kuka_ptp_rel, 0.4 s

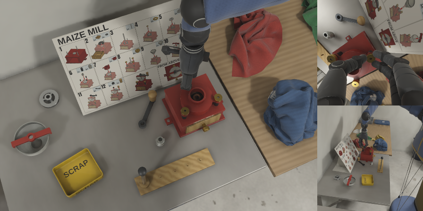R joints 114 41 -135 114 -57 6 -161, 691 -287 144, 0 1 -100, 74 -68 -1, 13, tips 0 -20 176, 15 17 178, -15 15 177. Torso joints 769. Base. Camera 249 67 1213, 35 -19 -92, -50 -86 -1

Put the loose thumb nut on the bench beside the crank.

PTP_REL {A1 -1.13, A2 1.22, A3 2.61, A4 0.14, A5 -2.31, A6 -0.43, A7 -0.45}
GRIP(0.0)
SET_torso({t1 2.3})
